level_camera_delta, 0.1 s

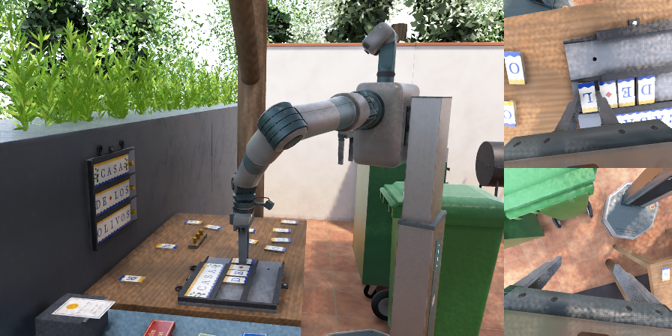R 482 331 2051, 0 100 0, -56 0 -83, 128. L -20 542 1274, 0 100 0, -14 0 -99, 37. Base. Camera 1367, 0 18 98, 100 -1 0

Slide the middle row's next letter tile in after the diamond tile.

R500500500 L496500474500500500490 B500500500
